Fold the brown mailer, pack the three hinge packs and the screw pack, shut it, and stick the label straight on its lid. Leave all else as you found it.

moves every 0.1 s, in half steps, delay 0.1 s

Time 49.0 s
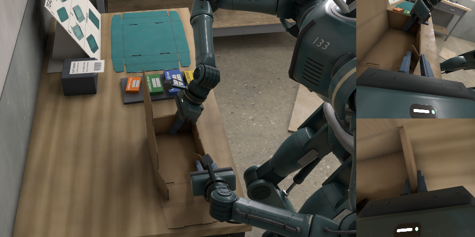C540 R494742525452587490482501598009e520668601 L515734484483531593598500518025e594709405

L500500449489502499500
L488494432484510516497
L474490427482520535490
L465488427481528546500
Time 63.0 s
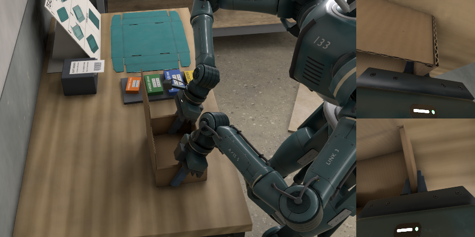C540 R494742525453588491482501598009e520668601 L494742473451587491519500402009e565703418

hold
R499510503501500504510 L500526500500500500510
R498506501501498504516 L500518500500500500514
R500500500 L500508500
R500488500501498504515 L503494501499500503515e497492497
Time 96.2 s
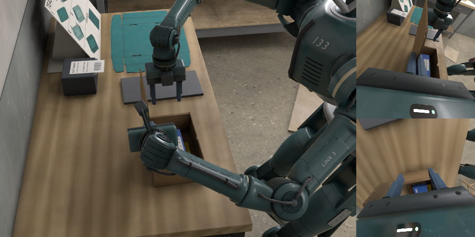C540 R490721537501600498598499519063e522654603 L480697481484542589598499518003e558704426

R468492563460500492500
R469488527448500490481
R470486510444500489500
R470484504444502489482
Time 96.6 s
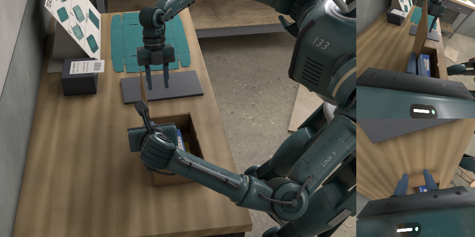C540 R483718549507594466598499519036e529661622 L480697481484542589598499518003e558704426

R465482497442504492500
R458480488439508493487
R450482476439516495500e502546499
R444486466444522495496
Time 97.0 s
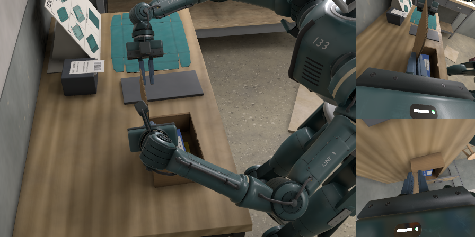C540 R475714548510570429599500514013e533671627 L480697481484542589598499518003e558704426

R448488462453524497500
R456492470463522497500
R475494481479512499500
hold
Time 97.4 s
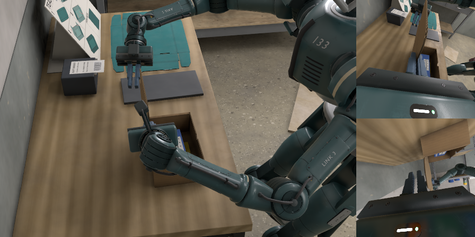C540 R465711541499543410600499499009e532680625 L480697481484542589598499518003e558704426

hold
hold
hold
R503498478501500502503
R507494458501498502510
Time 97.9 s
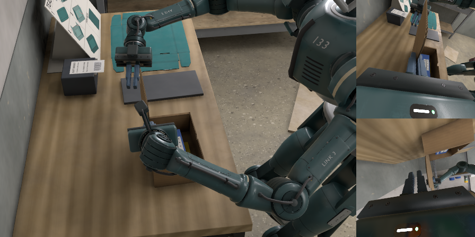C540 R464711540499542409600499498009e532682624 L480697481484542589598499518003e558704426

R515492451500494500500
R524494456500494500515
R534498470501494502500
R543498484500492500521
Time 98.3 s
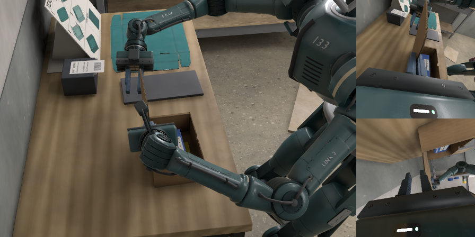C540 R467710531501542409600500501028e531682622 L480697481484542589598499518003e558704426

R540500481500490500500
R532500470500488500513
R529500453499486498500
R525498441501484497487
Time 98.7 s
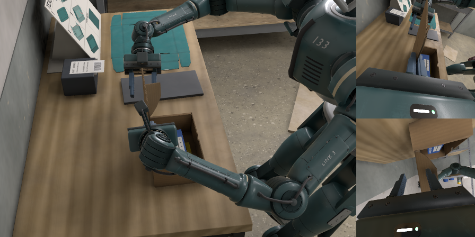C540 R475709527506542410600501507054e531682622 L480697481485542589599499517003e558703426

R520484439502486499500
R512468446500490500484e478480465
R506468454498494501500
R500478462500498500490 L500502500500498500510
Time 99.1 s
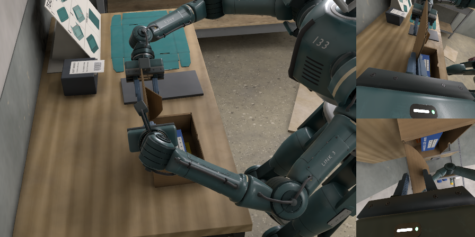C540 R479706515515543411599500517034e527680615 L480697481485542589598499517003e558704426

R496488476 L500502500500498500507
R492496490500500500484 L499500498500498500517
R491500499 L499496492
R491502499498500501492 L502490480
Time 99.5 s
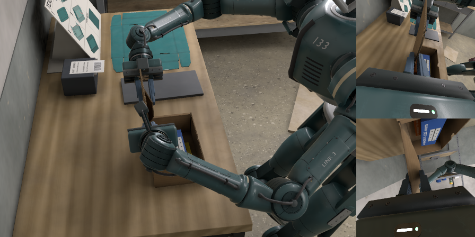C540 R479703510517543411598500518017e524678610 L480697481484542589598499518012e558704426

R491502499498502501495 L508478453
R494502500500502500495 L508470430498498501496
R494502500 L493478422498492501500
L475494430500486500495
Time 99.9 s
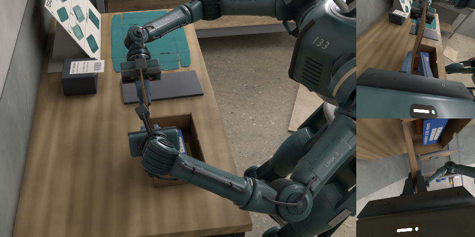C540 R478703510517542411598500519008e524679609 L481693472483542589598499519019e559701422

L472524454500484500500
L482550477500484500500e522518491
L491564490500488500500e527528493
L497564497500490500500e526530496
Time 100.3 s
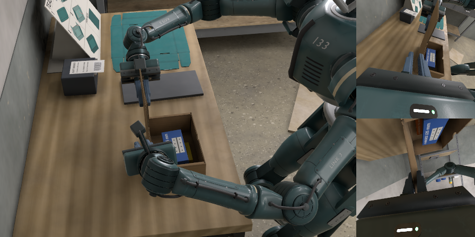C540 R477703509518542411598499519008e524679609 L477697461473542587596500530014e562701419

L500556500
L502542499500496500500
L500524500500496500500
hold
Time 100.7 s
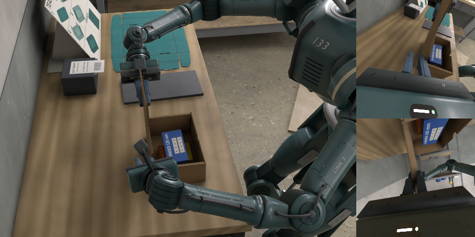C540 R477703509518542411598499519008e524679609 L476708461469542585594500534014e566706419

hold
hold
L516500503500504500509
L529500505500508500523
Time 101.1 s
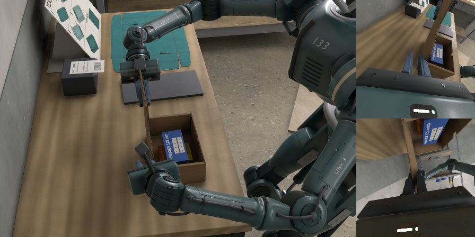C540 R477703509518542411598499519008e524679609 L477710461468542585594500535014e567707419

L533500512500508500500
L532500521500510500527
L525500532500512500500
L516500541500514500512
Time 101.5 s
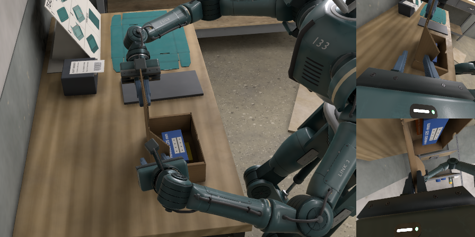C540 R478703509518542411598500519008e524679609 L483710464473542587596500529046e570709417

L505498555499514498500
L500494563500514500490
R500502500500502506500 L502480558500512506500
R507504502499504515500 L508472544498510513496
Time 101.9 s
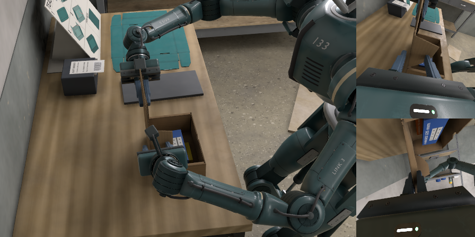C540 R477703509518542411598500519008e524679609 L485708475482542589598501520043e567709421

R520506504495504531500 L517480526496506527500
R532510506493504542500 L528494514494502540500
R536514507493504549500 L533506506494500546500
R535518505493504549500 L533514504492500547500
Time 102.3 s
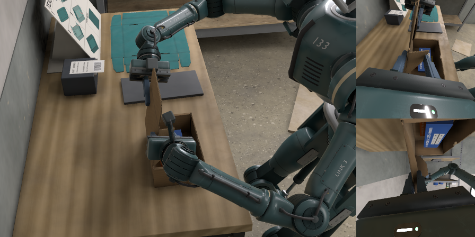C540 R483704510507542409596523518008e527680616 L489705480475541588596524516044e570712421

R533522506493502549500 L531520505492500547500
R533526504493502549500 L530522507492500547500
R531528505492500547500 L527524506494500546500
R527530504492500545500 L525526505494500544500
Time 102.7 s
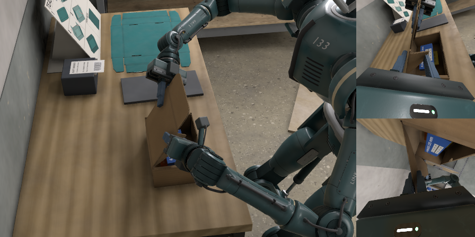C540 R491707512491536407581556514008e534684626 L496709481461535585581556513044e583719418

R522528503494500540500 L520526504494500538500
R518524503495500531500 L515520501495500529504
R509516501497500516500 L512508479499502515500
R502508499499500504500 L513500456499500504507
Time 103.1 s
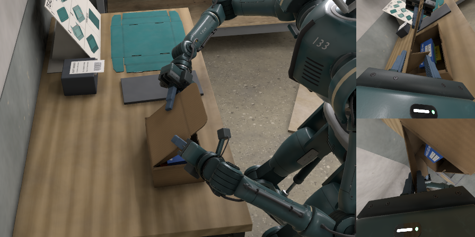C540 R495711513483528405564576511008e540690631 L501714481453528584564576511048e595725420

R500506500 L514490441497498491500
L516484440492496477504
L511472456484490459500
L508462479479486444505
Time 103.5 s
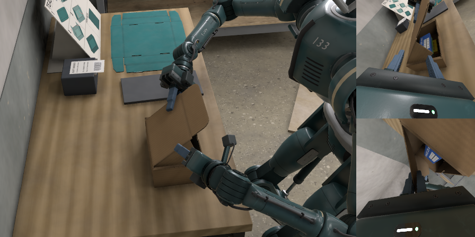C540 R495712513483527405563577511008e540691631 L504711469455536581572569509058e599720414

L508458487477484436500
L510458486475484437505
L510456484475484437500
L508456491476484439505
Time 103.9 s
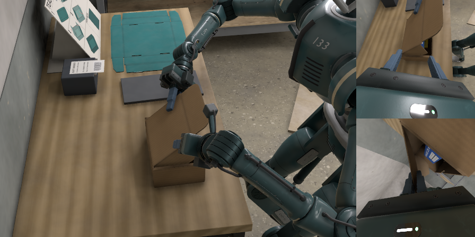C540 R495712513483527405563577511008e540691631 L506702466470567568594532510068e586704405

L499462517470486449500
L490470547463490459505e395436545
L478480581456494475500e397414551
L471488598454498488504e404398559
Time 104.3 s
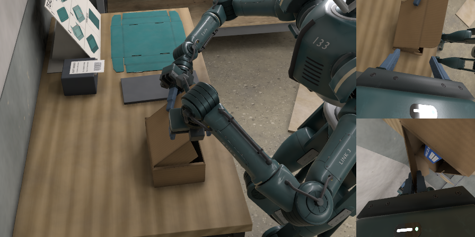C540 R495712513483528405563577511008e540691631 L506694473493588547599500516078e565691411

L471494592460500494500e419408567
L476494573470500497500e439422564
L486498540483500499500e467454540
L494500515
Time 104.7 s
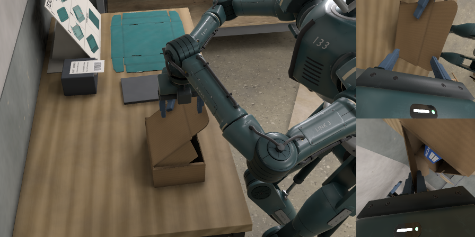C540 R495712513483528405563577511008e540691631 L500693490497598521599499516082e547671425

hold
hold
hold
L500500500500500500500
L498506507
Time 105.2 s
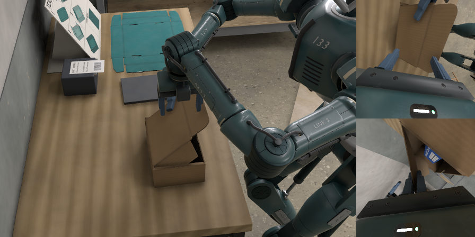C540 R495712513483527405563577511008e540691631 L500693491497598521599500516082e546669426

L496516518
L500530525
L508542523
L516550518
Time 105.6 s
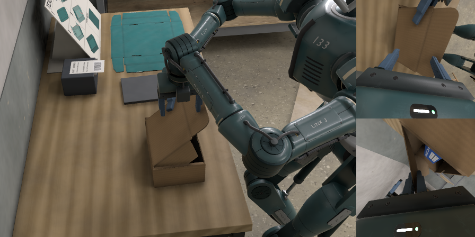C540 R495712513483528405563577511008e540691631 L500697495497598520599500517082e545671428

L523554511
L515560506
L496562501
L480554498
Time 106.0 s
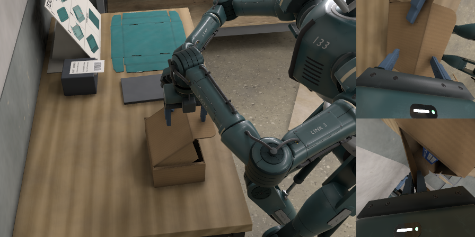C540 R496713513483529406562577512009e541691631 L503708496497598520599499516082e546677427

L473544496
L478530497
L487518498
hold
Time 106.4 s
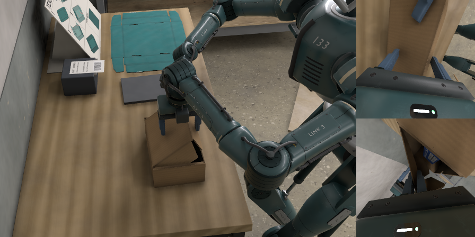C540 R495713513483528406563577512008e541691631 L499715496498598520599499516083e546680428

hold
hold
R500500500499500498510 L497504499501500502495
R500502500499500498515 L499504498501500502491
R501504502 L502504499
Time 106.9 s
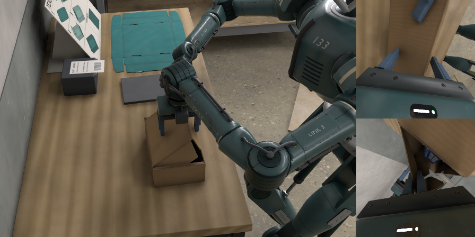C540 R495712513483528405563577511009e540691631 L499715496498598521599499516080e546681428

R501504502500500500519
R501504504
R501504508500500500514
R500502525
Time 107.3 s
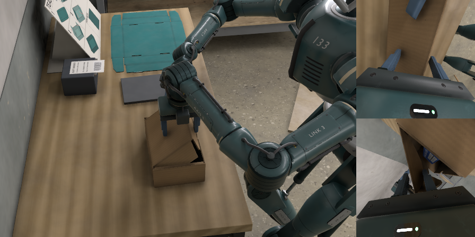C540 R495713513483528405563577512037e541692631 L500716496497598521599499516074e546681428

R498500545500500500503
R495498569
R495494586 L497502499500498500494
R493488595e552486548 L495508497
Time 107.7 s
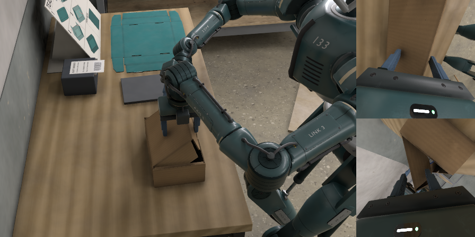C540 R495713523483528406563577512049e547693637 L500716496497598521599499516074e546681428

R490480598e549478545 L493516498500500500493
R481468603500502500500e547472541 L499526498500500500500e503504497
R472466606502506499500e541466535 L506534500
R443490597516524503500 L513536500
